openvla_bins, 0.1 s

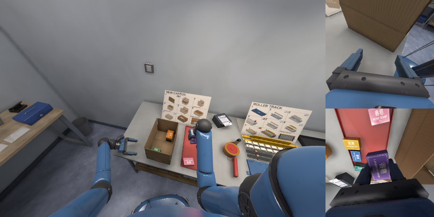R 213 203 751, 1 51 86, -100 2 0, 49. L -209 297 835, 84 29 46, 13 71 -69, 94. Base. Camera 881, 0 -70 -72

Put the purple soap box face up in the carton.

109 116 129 132 128 137 107 128 128 128 128 128 128 254 128 128 128
